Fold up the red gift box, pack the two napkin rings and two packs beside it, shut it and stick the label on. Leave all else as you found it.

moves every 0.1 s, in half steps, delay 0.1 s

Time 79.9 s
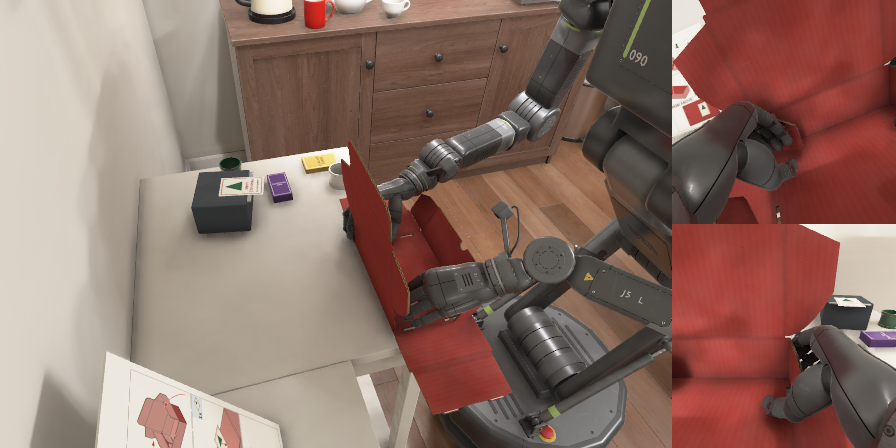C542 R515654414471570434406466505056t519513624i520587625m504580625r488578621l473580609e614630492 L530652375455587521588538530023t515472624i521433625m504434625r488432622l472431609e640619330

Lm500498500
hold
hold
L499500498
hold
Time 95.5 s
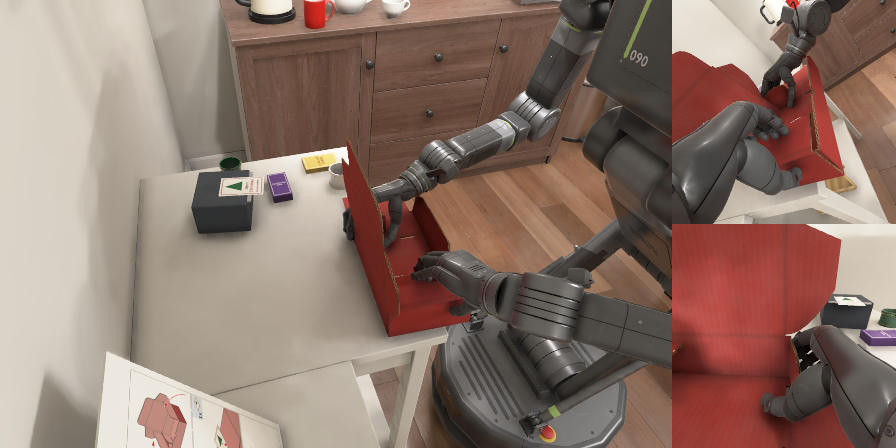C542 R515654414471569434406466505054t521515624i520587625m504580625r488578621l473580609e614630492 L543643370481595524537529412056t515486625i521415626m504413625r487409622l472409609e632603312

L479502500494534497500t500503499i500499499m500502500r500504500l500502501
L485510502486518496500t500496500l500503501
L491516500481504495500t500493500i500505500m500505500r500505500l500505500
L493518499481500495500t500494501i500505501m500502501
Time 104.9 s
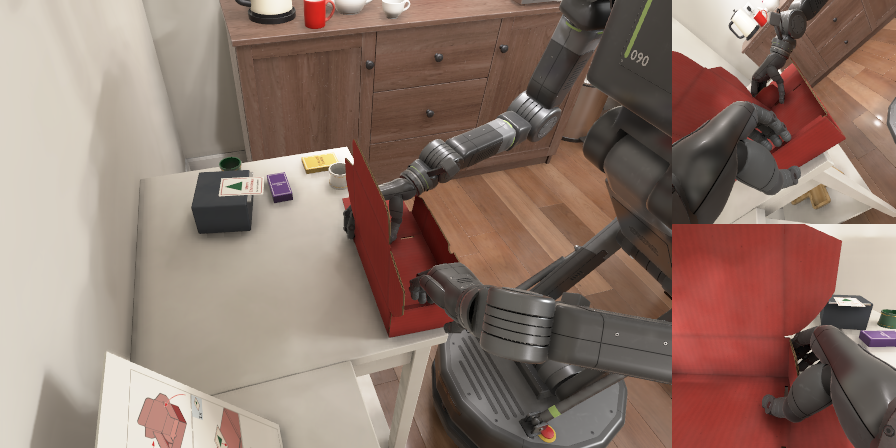C542 R515653415471570434406466505059t518511625i521588626m504583626r487581622l473582609e614630493 L540640360490598520521521404035t515478624i521429625m504427625r488427622l473425609e621598313

R497494502t497487499i501508500
R496496505t497490499i501506499 L500530500i500496501
R497496520t497492499i502505499l500502499 L502514499i500495501
R498494538t498498499i501501499m500499500r500499500l500501500 L501496502t500502500i500494501m500499500r500498500l500498500e501488490
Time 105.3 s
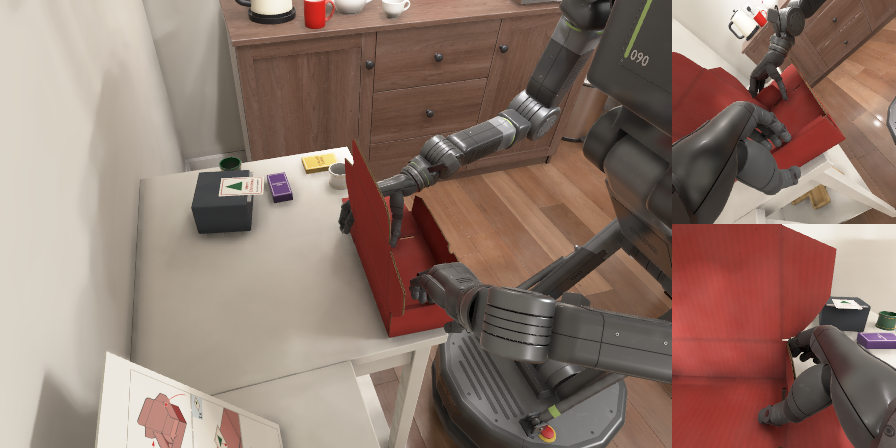C542 R515652416471570434406466505085t517497625i520597626m504597626r487598622l473597606e614630494 L540640360490598520520521404035t515478624i521429626m504427625r488427622l473425609e621598313

R501492547t499506501i500498501 L501484511490498499500i500494500
R507488544t500517502i499492502m500496500r500497500l500497501 L502474520490498499500t500502500m500498500r500498500l500498500
R512484537t501528501i500486502m500493500 L503476530490498499500t500503500i500499499m500497500r500497500l500497500
R515482531t500497499i500501499m500499500r500499500l500501500 L504484537490498499500i500501499
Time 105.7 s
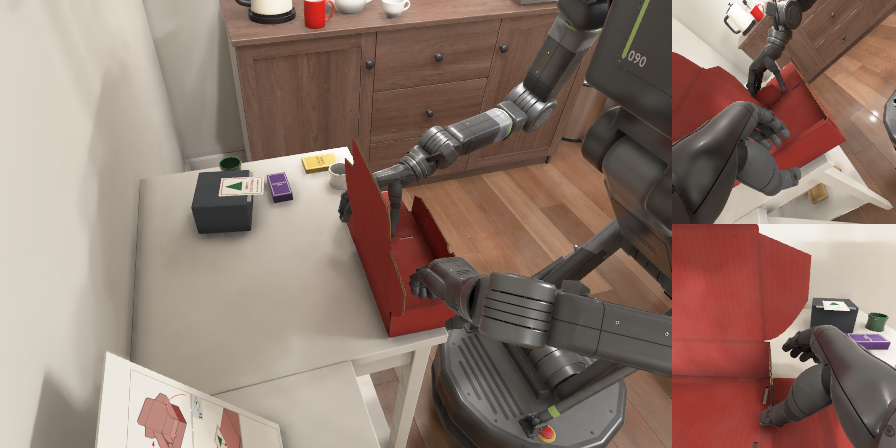C542 R515650423471570434406466505080t515501625i521596626m504596626r487596622l473597606e615628501 L540638361491598515521517404041t515480624i521422626m504426625r488425622l473424609e621596311

R516482528t500493498i500503498m500498500r500497500l500498501e511490533 L504490539488498500500t500505500i500498500m500495500r500495500l500495500
R517482527t500492498i500503498m500497499r500496500l500495502e511488533 L502490540488498500500t500503500i500499500m500498500r500498500l500498500
R516482525t500500499i500497500m500496500r500496500e511488533 L502490540488500500500t500506500i500496500m500495500r500495500l500495500
R518482524502500499500t500503500i500495500m500496500r500496500l500496502 L502492540490500499500t500502500i500499500m500498500r500498500l500498500
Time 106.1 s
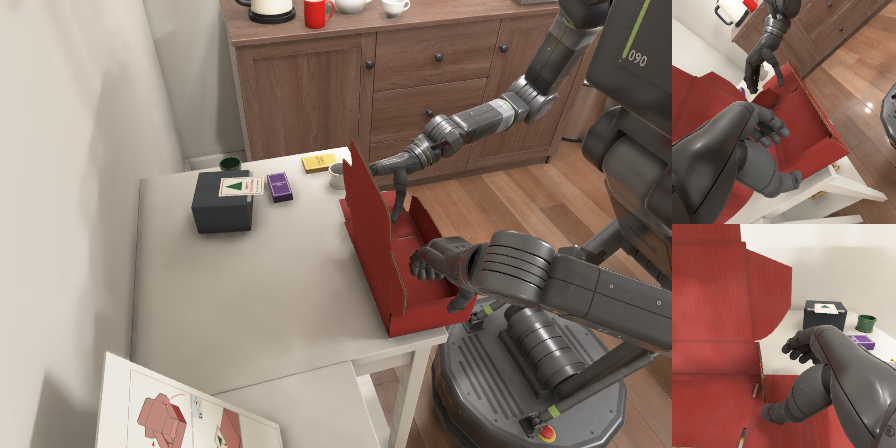C542 R518647429471570434406465504073t515504625i521593625m504591625r488593622l473594607e617626508 L541635368492599508523509403048t515485624i521421626m504421625r488421622l473419609e618595312

R521480521510498494500t500505500m500499500r500496500 L501496538492500498500t500506500i500494500m500494500r500494500l500495500
R526476513520494491500t500514500i500493500m500497500r500495500l500496501 L501498538t500502500i500498500m500498500r500498500l500498500
R532474508527490487500t500502500i500497500m500497500 L499500535498502497500t500506500i500494500m500494500r500494500l500497501
R534474504531488485500t500506500i500495500m500496500r500496500l500497500 L497502536498504497500t501502500i500498500m500498500r500498500l500498500
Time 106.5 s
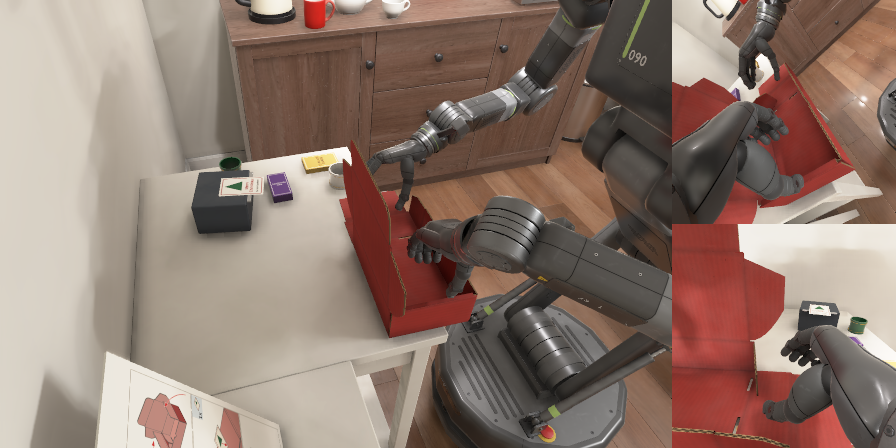C542 R523643433476576440405469499058t515513625i521586625m504587625r488587622l473588609e616623515 L541634376493600502523503403058t514490624i521417626m504417625r487416622l473414609e614596316

R534472504533488481500t500497500i500498500m500497500 L496504534498504497500t501506500i500494500m500494500r500494500l500497500
R534474504533490481500t500499500i500498500r500498500l500498500 L497506536498504497500t500502500i500498500m500498500r500498500l500498499
R534474504536490482500t500501500i500499500r500498500l500498500 L497506536500504496500t500507500i500494500m500494500r500494500l499493498
R536474503534488483500t500509499i500496500m500498500r500496500l500497500 L497504536500504496500t500503500i500498500m500498500r500498500l499495498
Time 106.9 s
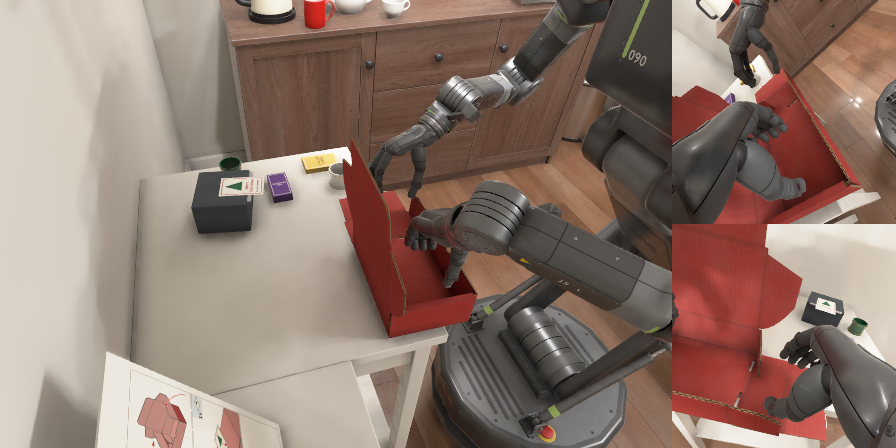C542 R530639435487588455403480488056t515512625i521583625m504584625r488584622l473585609e609620518 L541635382495600501521502402068t515494624i521412626m504412626r487411622l473412610e610596319

R535474501534488483500t499500500i500499500m500499500r500497500 L496504534500504496500t500507500i500493500m500493500r500493500l499493497
R535474501533488481500t500509499i500494500m500496500r500496500l499497500 L497504536498504497500t500503500i500497500m500497500r500497500
R535476501535490481500t500499500i500498500m500498500r500498500l499499500 L497504536498504497500t500506500i500494500m500494500r500494500l500493497
R533476502532490484500t500503500i500498500l500498500 L498502533m500496500
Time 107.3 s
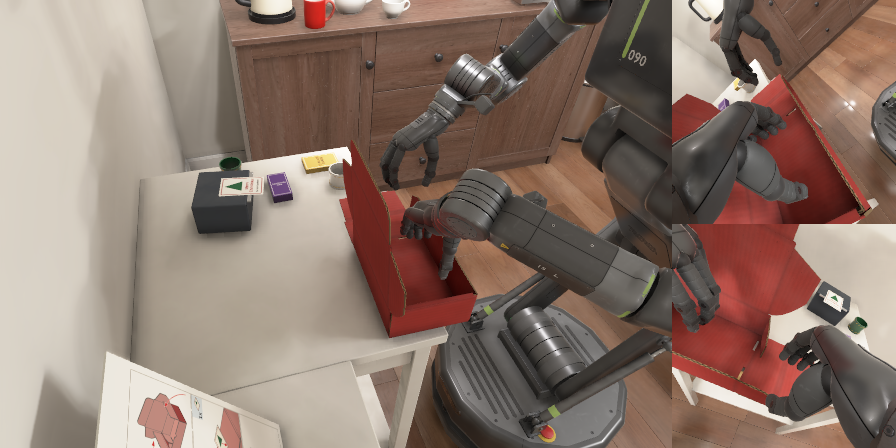C542 R538634436502598479403497477046t515519624i521578625m504581625r488579622l473581609e595618515 L540636390499600500518500402080t515501624i521406626m504406626r487405622l473408608e605598324

R524484502522492490500t500496500m500498500l500499500 L498502522501502497500l499494497
R510492501510496494500
Rm500498500
hold
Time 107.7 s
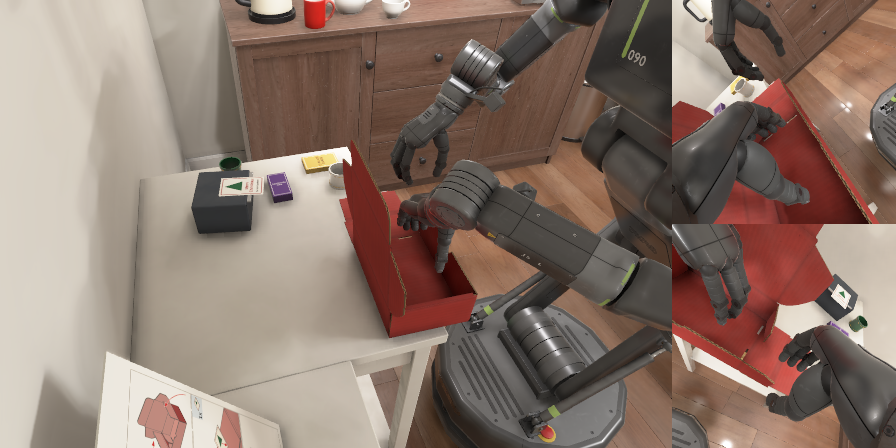C542 R542631437510599492404507473047t515516624i521578625m504579625r488579622l472580609e590618511 L539637394501600500516500401088t515505624i521402626m504402626r487402622l473405607e603598327

hold
hold
L503498501
R503498498 L504498500
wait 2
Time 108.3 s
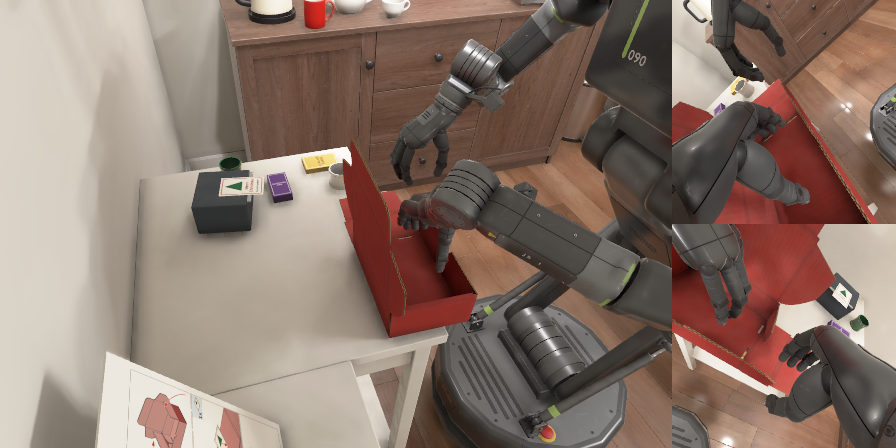C542 R542631437510599492404507473047t515516624i521578625m504578625r488579622l472580609e590618511 L540637394500600500516500401088t515505624i521402626m504402626r487402622l473405607e603598326

hold
L503526501
L505556502
L507576501
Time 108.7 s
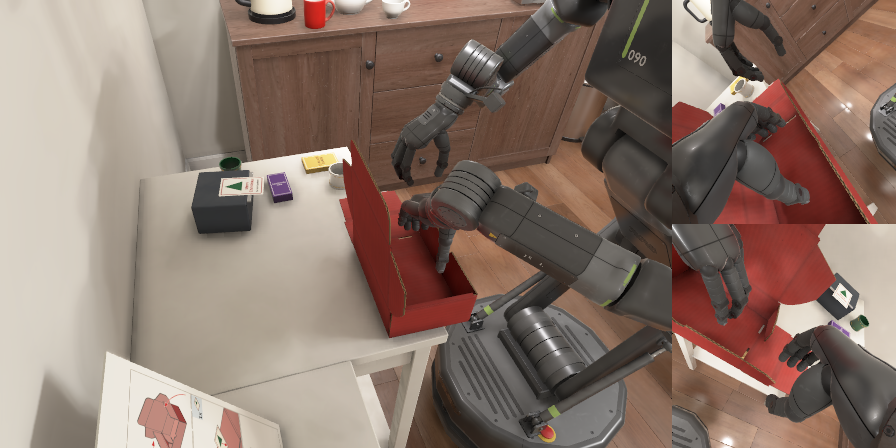C542 R542631437510599492404507473047t515516624i521578625m504578625r488579622l472580609e590618511 L540638394500600500517500401088t515505624i521402626m504402626r487402622l473405607e604598326

L507570501
L515560503
L526544506
L528524505
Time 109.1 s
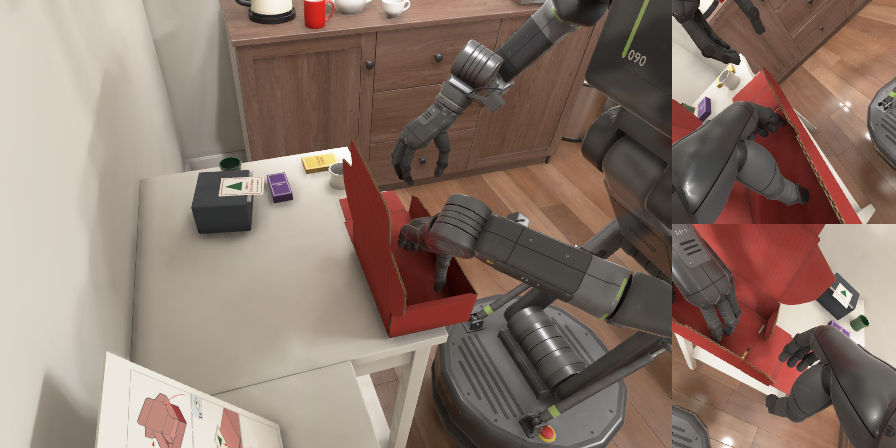C542 R542631437510599492404507473047t515516624i521578625m504578625r488579622l472580609e590618511 L542653394501600500516500401088t515505624i521402626m504402626r487402622l473405607e608604329

L526508506
L515498503
L506498499498498501500t500498500i500501500m500502500r500502500l499498499
L489496481498496505500t500496501m500501500
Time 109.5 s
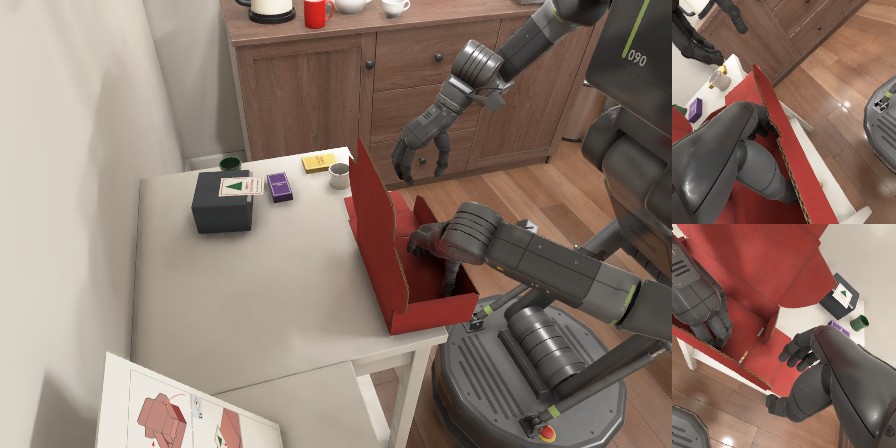C542 R542631437510599492404507473047t515516624i521578625m504578625r488579622l472580609e590618511 L546656395500600500517500401088t515505624i521402626m504402626r487402622l473405607e610605328

L476496461499494510500t500487502i500505501m500503500r500504500l499500500
L466496448500494512500t501475501i500512502m500506500
L466496448499494510500t500503499i500499499m500501500r500501500l499500500
L470498455497496511500t500508498i500498499m500502500r500502500
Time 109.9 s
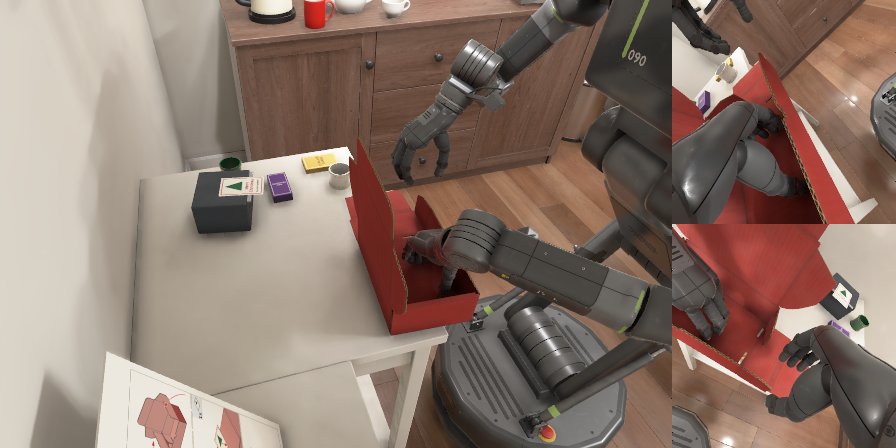C542 R542631437510599492404507473047t515516624i521578625m504578625r488579622l472580609e590618511 L542655389495600499520500402069t515491626i521408627m504406626r487405622l473407608e612604325

L475502464496496509500i500497498
L482510480498498508500t500501500i500499500
L488514491t500485500i500507500m500505499
L494516497t500498500i500501500m500501500
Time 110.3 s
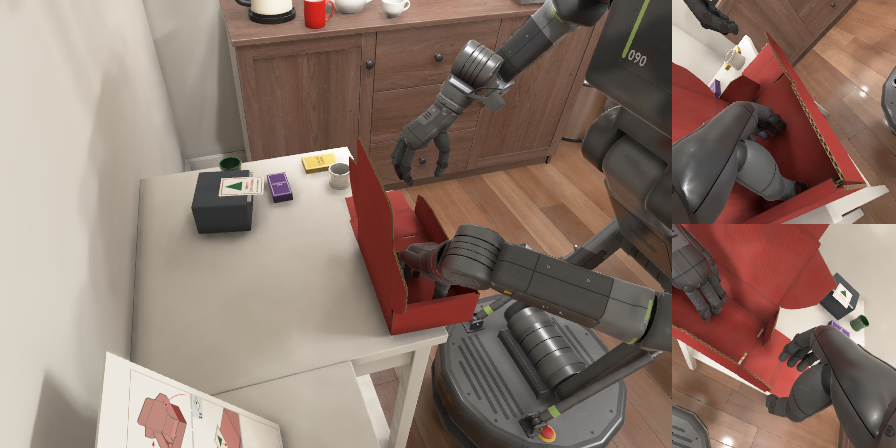C542 R542631437510599492404507473047t515516624i521578625m504578625r488579622l472580609e590618511 L536656382488599498522500403075t515497625i521406626m504408626r487407622l473409608e612603324

L494522497t500490500i499506500m500501500
L493522499501500493500t500488500i499508500m500502500
R497500499 L494522497501500486500t499491500i499506500m500502500
R496500500500500500500 L496522497502500487500t499494500i499504500m501500500
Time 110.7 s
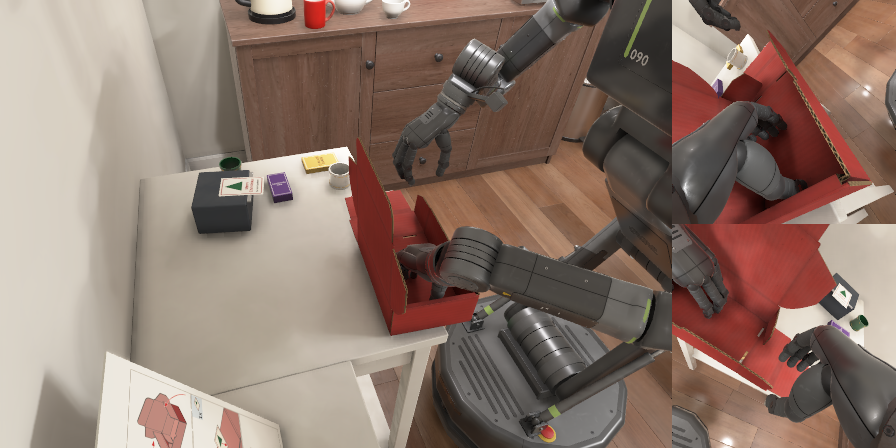C542 R543631437510599492404507473047t515516624i521578625m504578625r488579622l472580609e590618511 L535656382489599498522500403072t517496625i522408625m504410625r487407622l473408608e611603325

L498522497501500493500t499497500i499502500m500498500
Lt498499500i499500500
Lt499500500l500498499
Lt498501500
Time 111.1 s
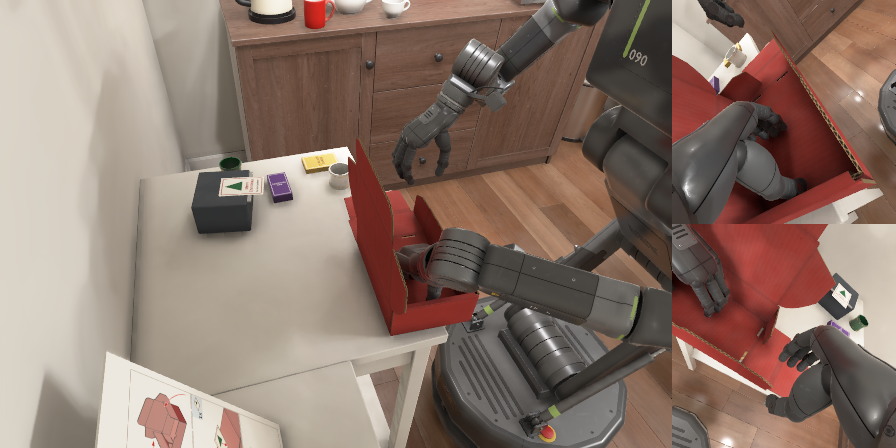C542 R543631437509599492404507473047t515516624i521578625m504578625r488579622l472580609e590618512 L535656382495600499522500403069t516494624i521410625m504411625r487407622l473408608e609603326

R495510496503502494500 Lt499502500i500499500m500498500
R491528496509508483500
R487542493515510473500
R485546494517512472500 Lt498502500
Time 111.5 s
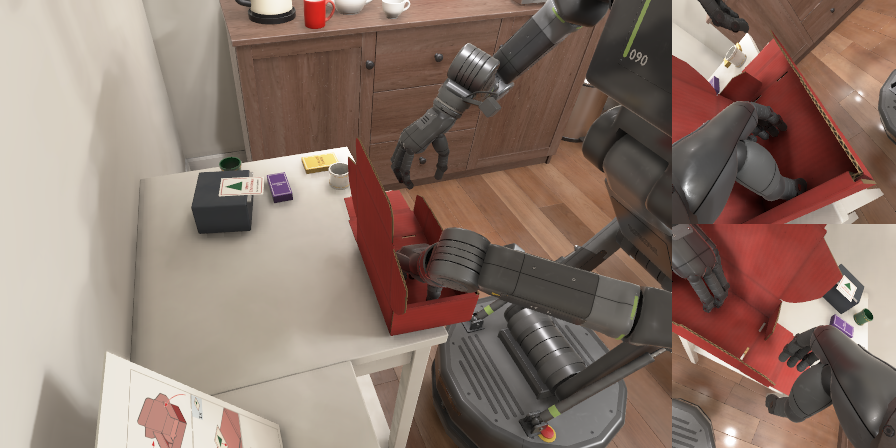C542 R542636437519598496404517478047t515516624i521578625m504578625r488579622l472580609e588619507 L535656382495600499522500403070t517495624i522410625m504409625r487407622l473409609e609603326

R485550494512510477500 L503520496
R485556494508506486500
R484558495503502494500 Lt498503500
R485554497
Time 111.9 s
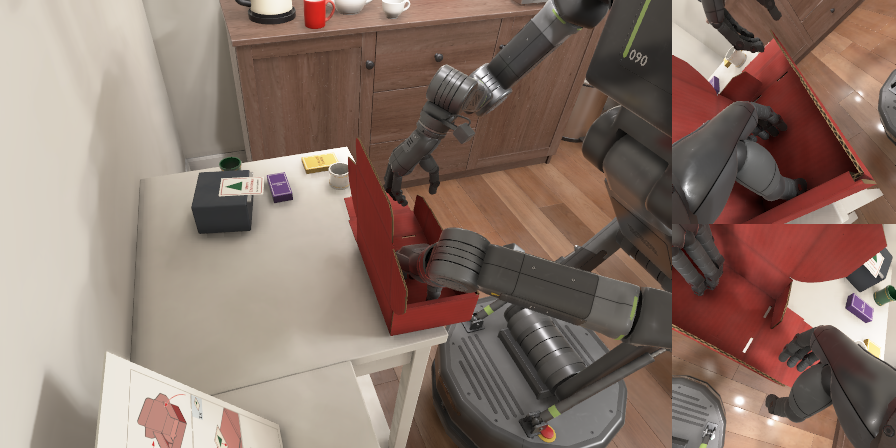C542 R540645436529596502406529484047t515516624i521578625m504578625r488579622l472580609e586619503 L535656382495600499522500403070t517495624i522410625m504409625r487407622l473409609e609603326

R485544497
R486532496
R489520497
R492512498
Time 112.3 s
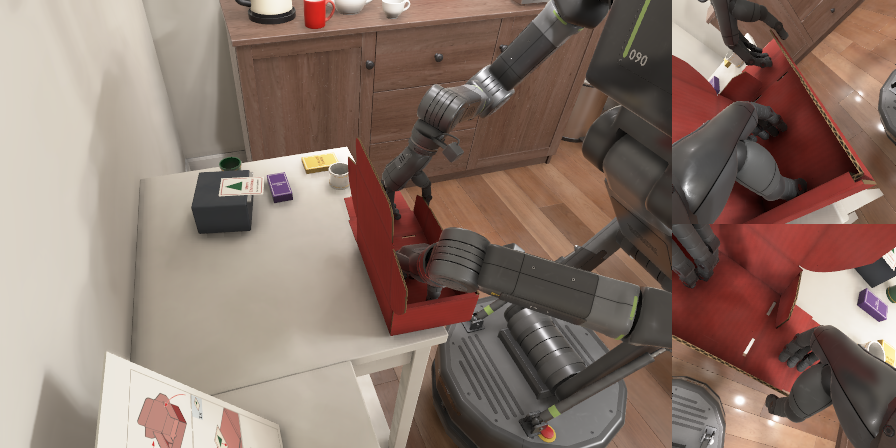C542 R537653436530595501406530484047t515516624i521578625m504578625r488579622l472580609e588620503 L535656382495600499522500403070t517495624i522410625m504409625r487407622l473409609e609603326

R489504497497496506500
R480494493492490518500
R475488491486486528500e511494533
R473484488483486530500e516492537
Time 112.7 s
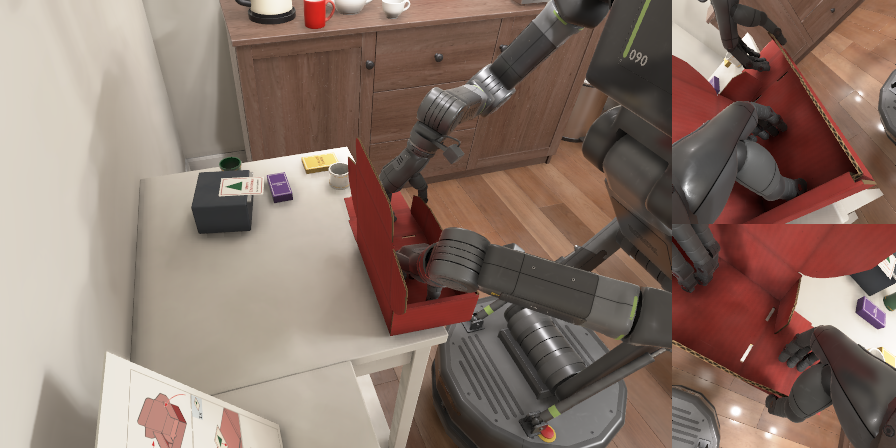C542 R535653435522597499405522479047t515515624i521577625m504578625r488579622l472580609e589620504 L535656382495600499522500403070t517495624i522410625m504409625r487407622l473409609e609603326

R474484487480488530500t500503500i500499500m500499500r500495500l500495500e518496531
R471482482477494524500t501514498i500493499m500497499r500493500l500494500e519500522
R474486478477498520500t502523496i500488498m500494499
R475488472477500515500t503532491i500484497m500492498
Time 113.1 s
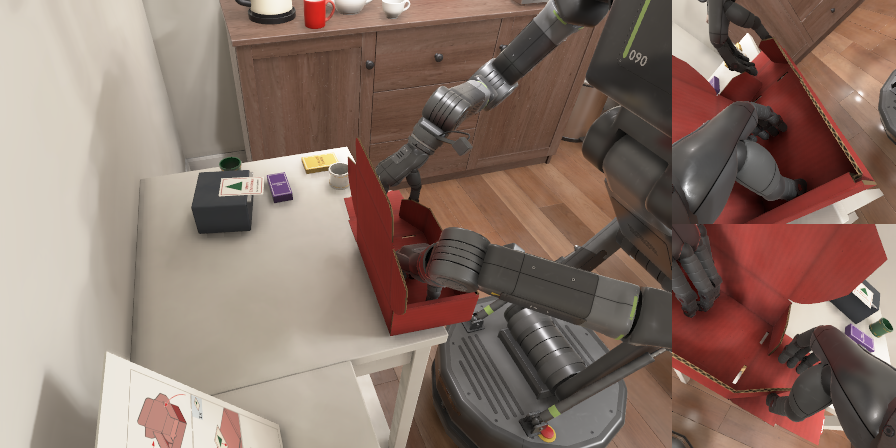C542 R529650432504599486404500471039t515521623i521573625m504576625r488573622l472575609e592620510 L535656382495600499523500403070t517495624i521411625m504409625r487407622l473409609e609603326

R482494469476500511500t502521494i500491498m500495499
R488496466480502505500t501513496i500495499m500497499
R495500462482504496500t500504500i500494500m500493500r500496500l500495500
R499502457486506487500t500496503i500498500m500494500
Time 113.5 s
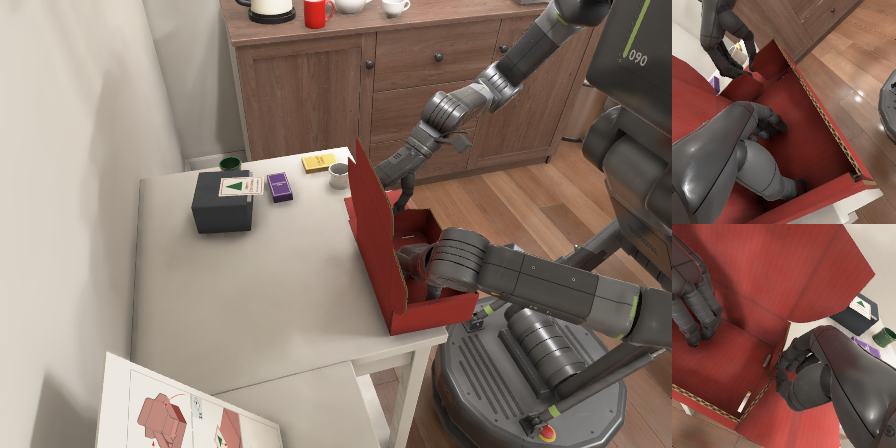C542 R526649425498596472404490472004t517546617i521561622m504569623r488572622l472574609e595621509 L535656382495600499522500403070t517495624i521411625m504409625r487407622l473409609e609603326

R509504454491510480500t499489505i500502501m500497501
R519504448498514476500t499488505i500505502m500501501
R531508448502516478500t499489504i500505502
R537506456503514480500t500493502
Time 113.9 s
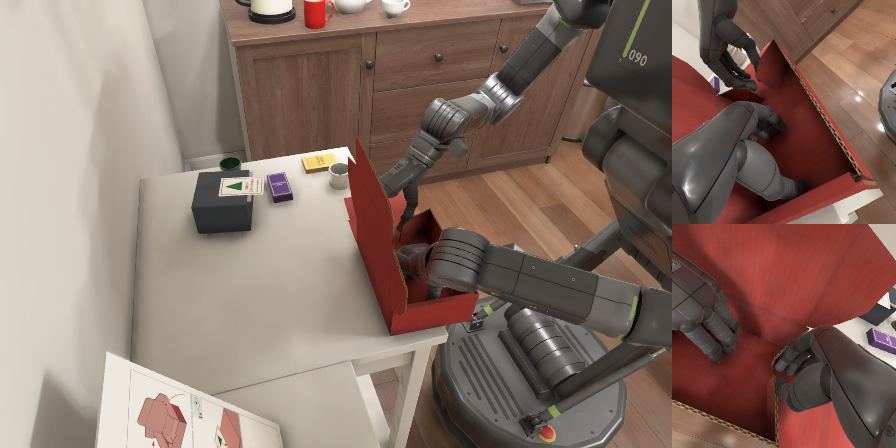C542 R529650416508594467402502480012t515537622i521562624m504565624r488568622l473570609e594624501 L535656382495600499522500403070t517495624i521411625m504409625r487407622l473409609e609603326

R534506470503510485500t501495501m500501501
R518502483502506492500i500501500
hold
Rt500498500i500502500
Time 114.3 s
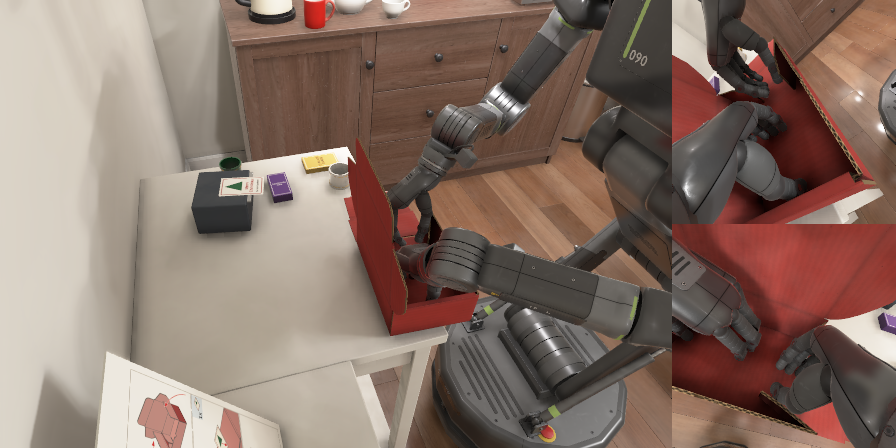C542 R535650411514593467401510486019t515532623i521564625m504566625r488568622l473570609e595626493 L535656382495600499522500403070t517495624i521411625m504409625r487407622l473409609e609603326

Rt500498501
Rt500497501m500501500
hold
hold
Rt500498500
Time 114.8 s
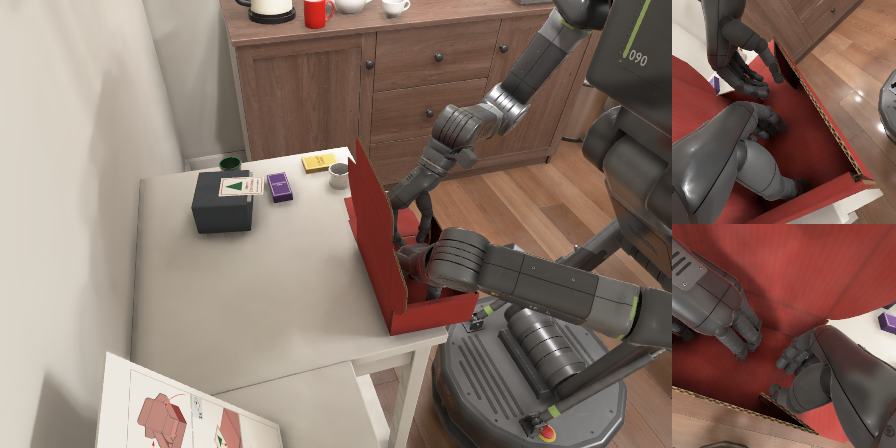C542 R535650411514593467401510486022t515530624i521566625m504566625r488568622l473570609e595626492 L535656382495600499522500403070t517495624i521411625m504409625r487407622l473409609e609603326

hold
R497502499i500501501
hold
hold
hold
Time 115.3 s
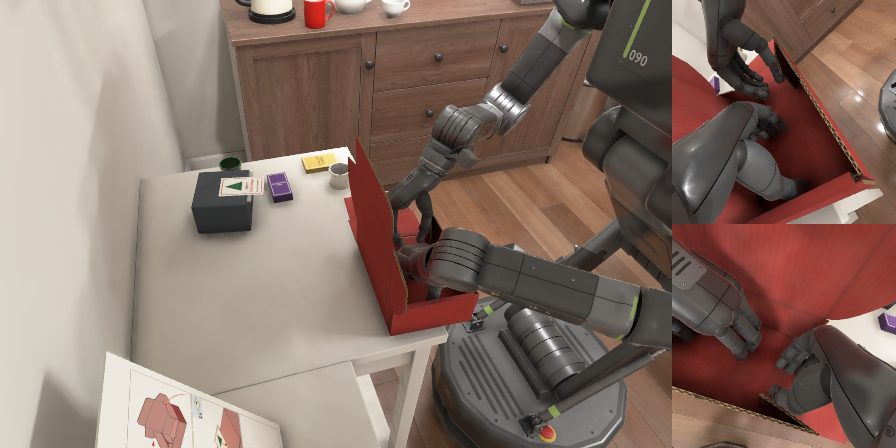C542 R534650411514593467401510486023t515528624i521567626m504567625r488568622l473570609e595626492 L535656382495600499522500403070t517495624i521411625m504409625r487407622l473409609e609603326

R472484525499492510500t500499500
R450466551498484522500t500498500i500501500m500501500l500501500
R444452577499482526500r500501500
R455450587498482522500r499500500
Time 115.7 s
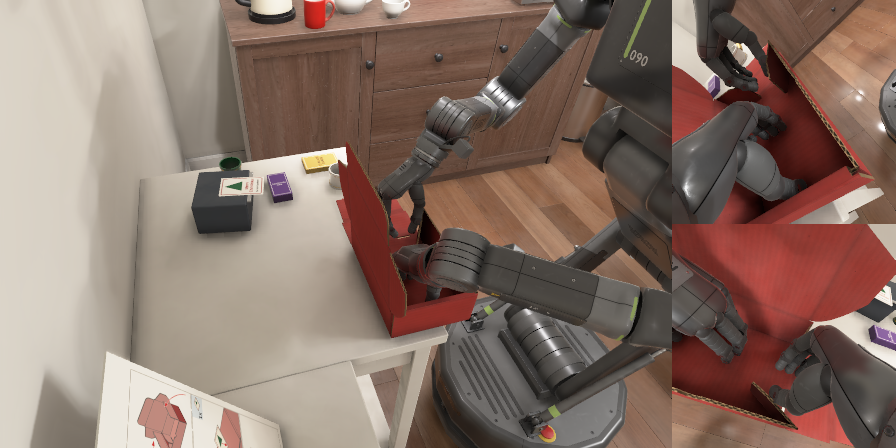C542 R529647416508594467402501480023t515527624i521564625m504567625r488568622l473570609e594625497 L534656382494600499523500403072t516496624i520409625m504409625r487407622l473409609e608603326

R464456596497486511500r500500499e489454600
R468472591497490502500t500502500i500499500m500498500r500498500l500498500
R473516545496496497500t500505499i500496499m500499499
R481556490t500501500i500497500m500498500l500498500
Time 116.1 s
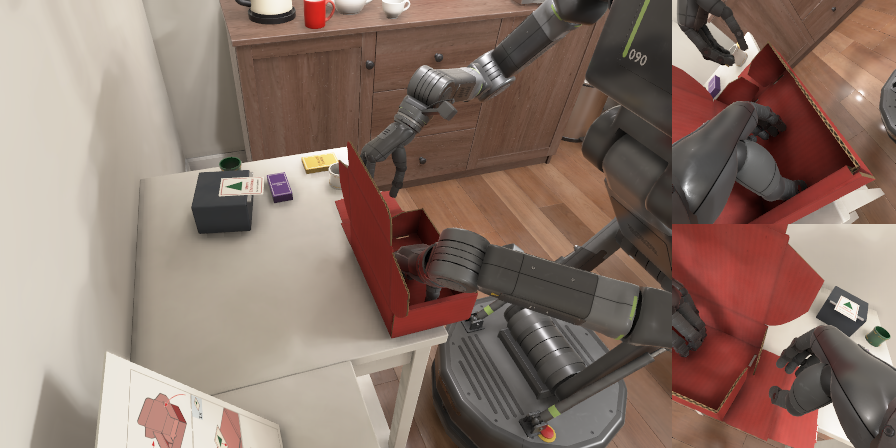C542 R521641435504594466404494471023t515528624i521566625m504566625r487567622l473569609e591615517 L534656382494600499523500403072t516497624i520410625m504409625r487407622l473409609e609603326

R499564453499502503500t500503500i500498500r500497500l500496500
R512540448498504508500t502515496i500492498m500496499r500497500
R523522446497506515500t500500501i500499500m500499500
R525510450496508521500t500504499i500497499m500498499r500500499l500501500
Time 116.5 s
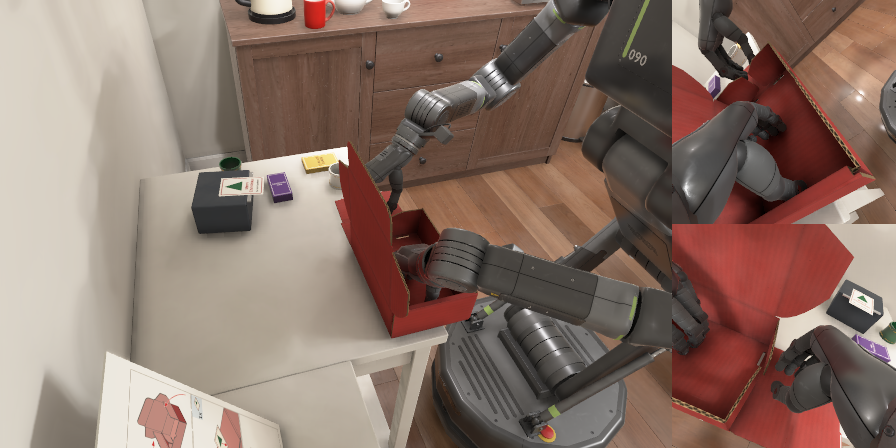C542 R522650426500593464404489473010t516537622i521560624m504563624r487564622l473565609e596621509 L534656382494600499523500403072t516497624i520410625m504409625r487407622l473409609e609603326

R522492458496508521500t499493502i500504501m500500501r500501500l500501500
R516474471495508516500t500494501i500504501m500502501r500502500l500502500
R506458490496502505500
R504450503495498496500t500496500i500503500m500502500r500502500l500502500
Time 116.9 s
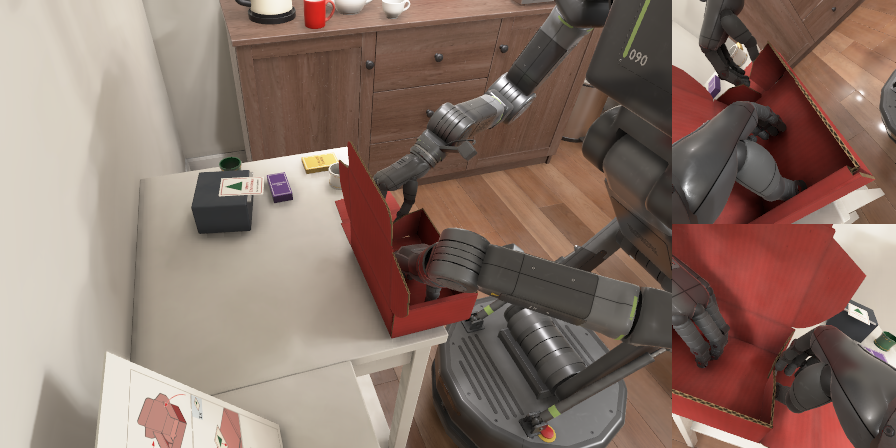C542 R525646419488592462405479478020t515530624i521564626m504565625r487565622l473567609e602625504 L534656382494600499523500403072t515497624i520410625m504409625r487407622l473409609e609603326

R500452509497494490500t500496500i500504500m500503500r500503500l500503500
R505462509496492489500t500498500i500502500m500502500r500502500l500502500
R507468512496492489500t500496500i500504500m500504500r500504500l500504500
R513474523497494490500i500502500m500502500r500502500l500502500
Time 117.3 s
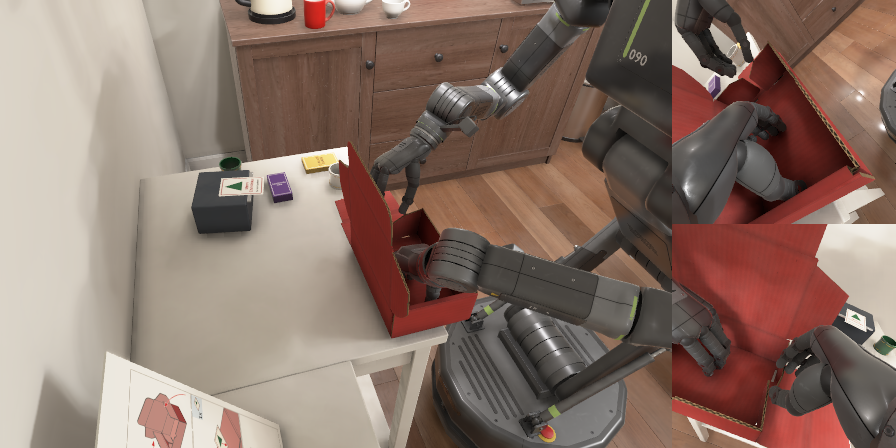C542 R526639421495591459405484475026t515527624i521567625m504567625r487568622l473570609e598623506 L534656382494600499523500403072t515497624i520410625m504409625r487407622l473409609e609603326

R523482549497496490500t500495500i500505500m500505500r500505500l500505500
R531490572500498491500r500503500
R522496556
R508498523
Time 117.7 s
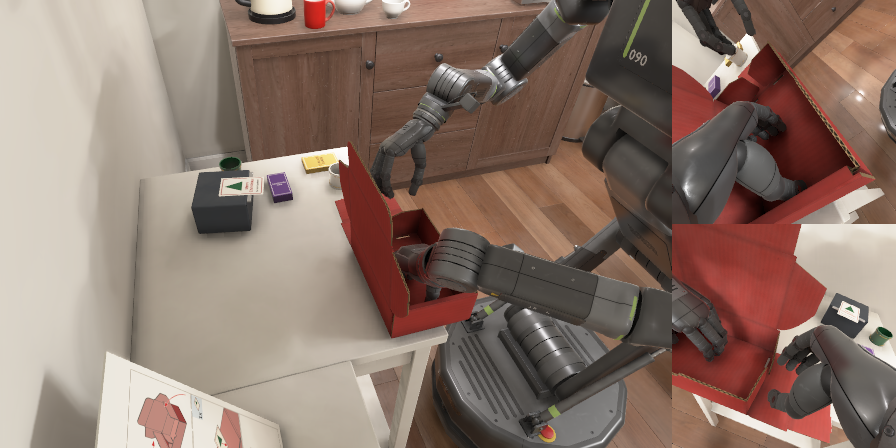C542 R531635432501591458404489473036t515522624i521572625m504572625r487573622l473575609e600619516 L534656382494600499523500403072t515497624i520410625m504409625r487407622l473409609e609603326

hold
hold
hold
hold
R503504510492492498500t500497500i500503500m500502500r500503500l500503500
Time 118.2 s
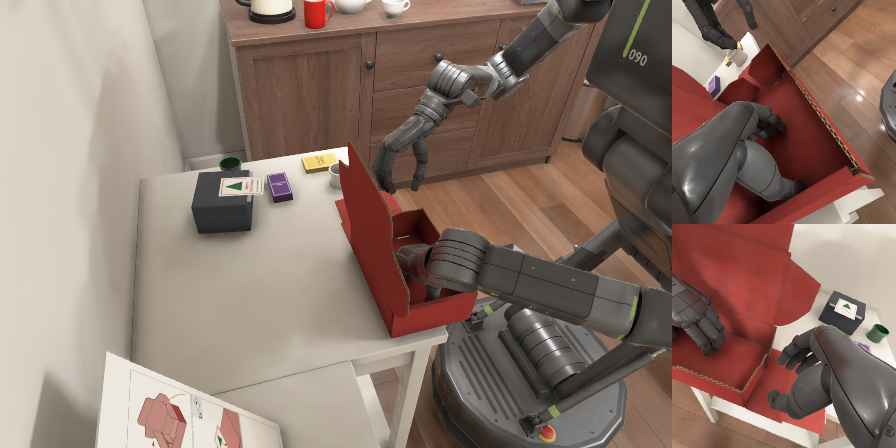C542 R532635433502591458404489473036t515521624i521572625m504573625r487573622l473575609e601618519 L534656382494600499523500403072t515497624i520410625m504409625r487407622l473409609e609603326

R506506519482484496500i500502500l500502500
R507508528476480495500t500495500i500505500m500505500r500505500l500504500
R508506527476480495500t500498500i500502500m500502500r500502500l500502500
R507508526476478493500t500495500i500505500m500505500r500505500l500505500
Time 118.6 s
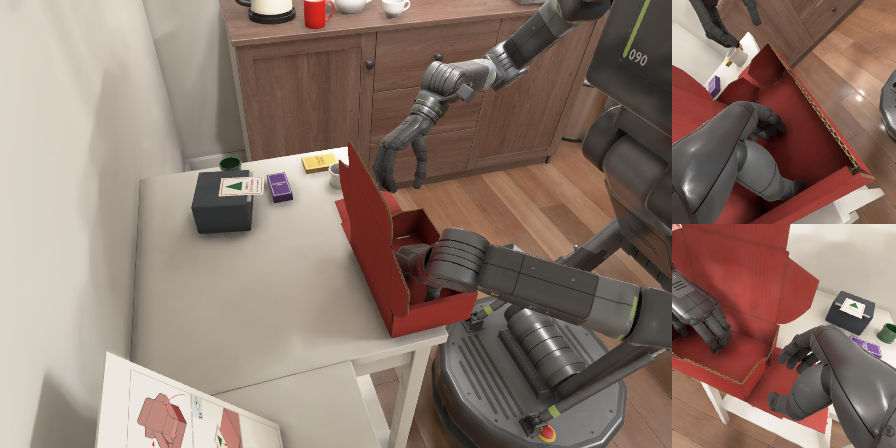C542 R533636436507586450407488466042t515518624i521575625m504576625r487576622l473578609e602613527 L534656382494600499523500403072t515497624i520410625m504409625r487407622l473409609e609603326

R507506526474478494500t501498500i500502500m500502500r500502500l500502500
R507508526475480496500t501494500i500506500m500506500r500506500l500505500
R509508525476482498500t500498500i500502500m500502500r500502500l500502500
R511514519479484503500t500493500i500506500m500506500r500506500l500503500
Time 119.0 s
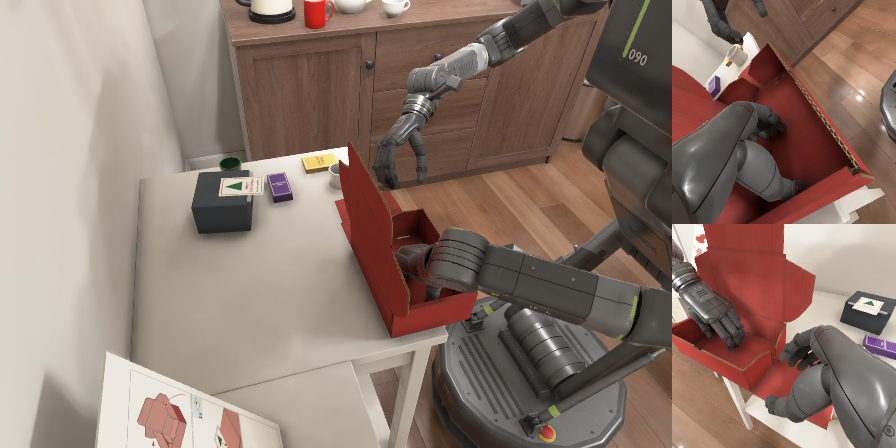C542 R536638441519575437413483454054t515513624i521581626m504581626r487582622l473584610e602602539 L534656382494600499523500403072t515497624i520410625m504409625r487407622l473409609e609603326

R513520516480490509500t500498500i500502500m500502500r500502500
R519526510480494518500t500493500i500506500m500506500r500506500l500504500
R521530509483498523500t500498500i500502500m500502500r500502500
R522532506485500527500t500493500i500506500m500506500r500506500l500506498
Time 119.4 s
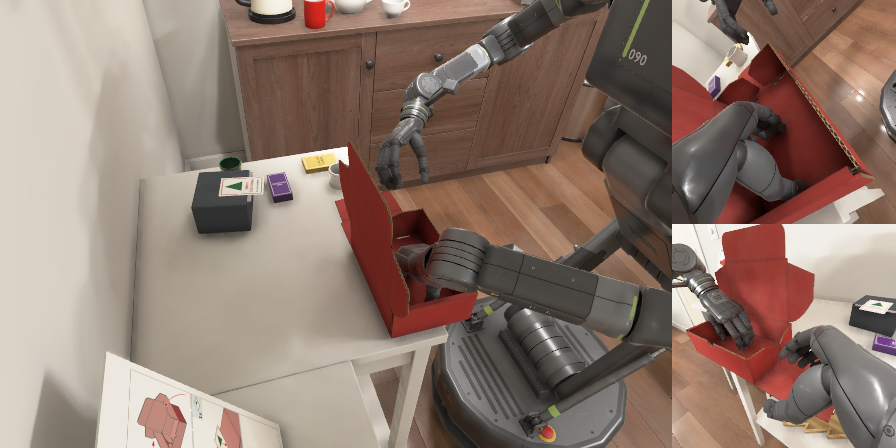C542 R539641445518567428418470451064t515508624i521586626m504586626r487587622l473588609e612607537 L534656382494600499523500403072t515497624i520410625m504409625r487407622l473409609e609603326

R522536506485500527500t500498500i500502500m500502500r500502500l500503499
R522536506485500527500t500493500i500506500m500506500r500506500l499506498
R523534508485500527500t500497500i500502500m500502500r500502500l499504499
R523534508485500527500t500493500i500506500m500507500r500507500l499506497
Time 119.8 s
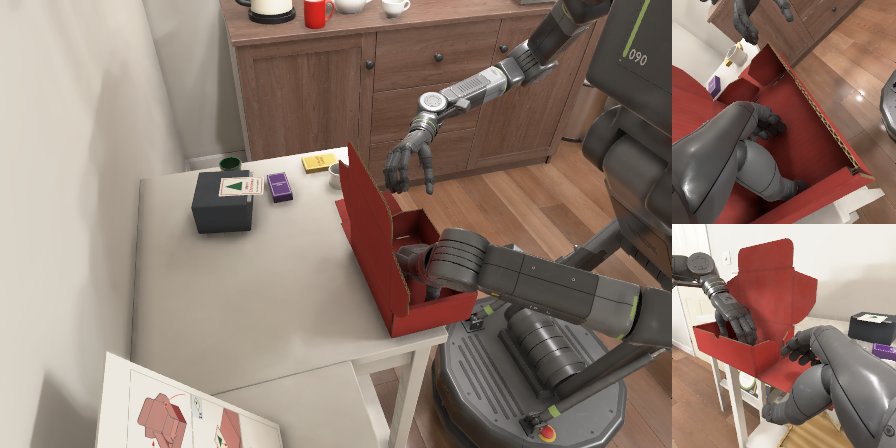C542 R543648446506561421425451456075t515502624i521592626m504591626r487592622l472593608e626617525 L534656382494600499523500403072t515497624i520410625m504409625r487407622l473409609e609603326

R523536508486498528500t500497500i500503500m500503500r500503500l500502499
R522536506485498527500t500494500i500506500m500506500r500506500l500505498
R519534505485500527500t500497500i500503500m500503500r500503500l500503499
R519536505485502527500t500495500i500506500m500506500r500506500l500505498
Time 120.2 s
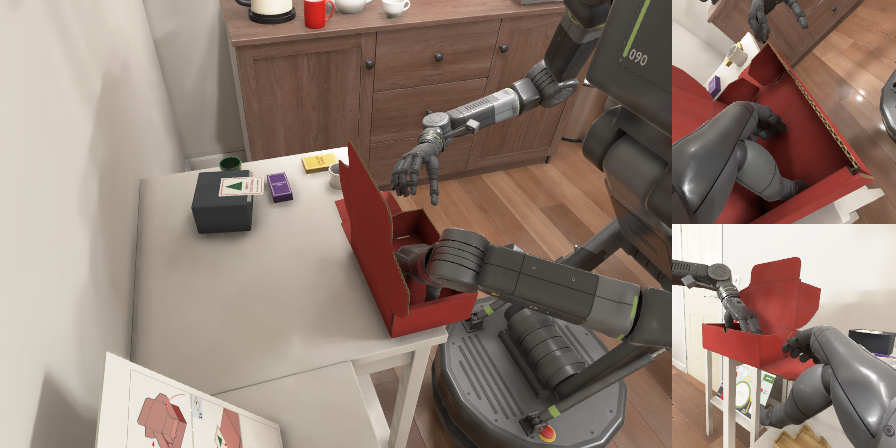C542 R547654448497554416434435461085t515497624i521596626m504596626r487597622l472597606e632622516 L534656382494600499523500403072t515497624i520410625m504409625r487407622l473409609e609603326

R518540504487504526500i500503500m500504500r500503500l500502499
R514550497490512524500t500496499i500504499m500505499r500505500l500503498e509518447
R510560490492522523500e511520437
R507568484494532522500t500497499i500503499m500503500r500504500l500503498e509520426
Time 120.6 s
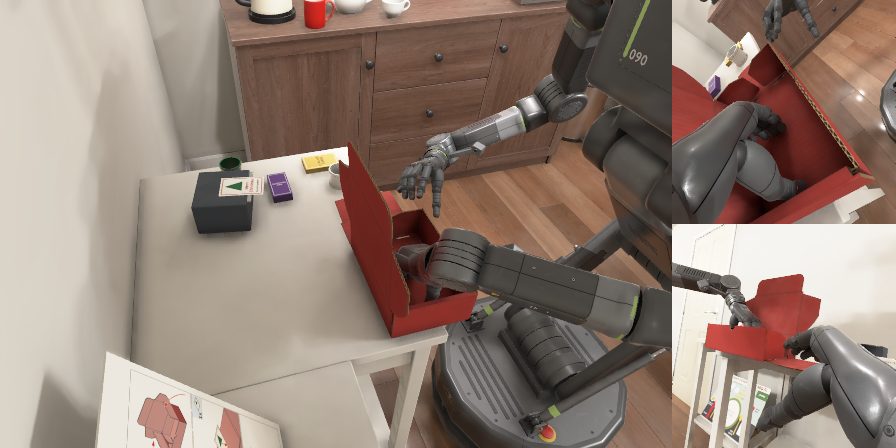C542 R550663448482543412447420472096t515491624i521601626m504603625r487604622l473600604e635627502 L534656382494600499523500403072t515497624i520410625m504409625r487407622l473409609e609603326

R502570483496534521500i500504499r500501500l499504498
R493562479498530517500t500498499i500505498m500502500r500502500l499505497
R479546479500522512500l499504498
R467524482498512505500
